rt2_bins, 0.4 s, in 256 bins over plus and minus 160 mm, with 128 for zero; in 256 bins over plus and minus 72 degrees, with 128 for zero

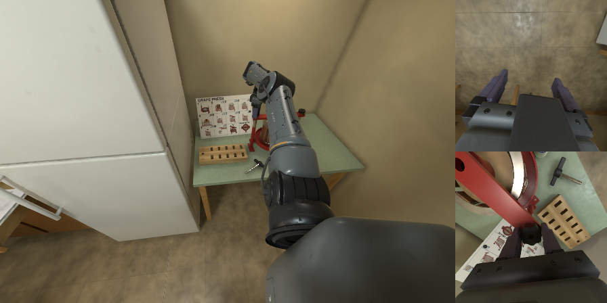R 58 -893 1024, 0 0 -100, 37 93 0, 41. L 350 160 773, 0 0 -100, 0 -100 0, 94. Base. Head -85 46. Camera 166 -80 1532, 5 -69 -72, -100 -8 0

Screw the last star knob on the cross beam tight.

0 128 128 128 128 128 126 160 128 128 128 128 128 128 0 128 128 128 128 128
